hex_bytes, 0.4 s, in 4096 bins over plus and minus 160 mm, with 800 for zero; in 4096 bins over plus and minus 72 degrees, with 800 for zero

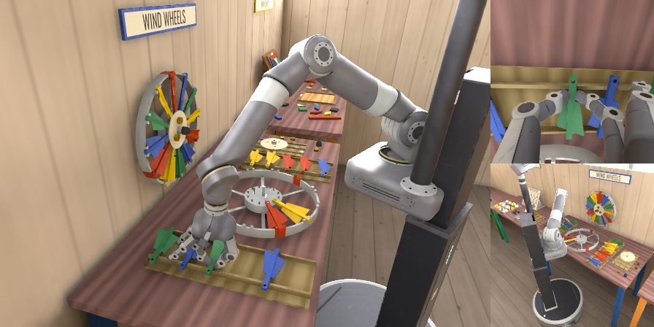R -74 677 726, -7 100 2, -95 -7 29, 7, tips 0 -17 175, 30 110 169, 0 14 178, -30 115 165. Base. Camera 1520, 1 46 89, 100 -2 0

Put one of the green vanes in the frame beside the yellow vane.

7EF80276C8007FF807FFF8008008008007EE80C80080080080078084D800800800
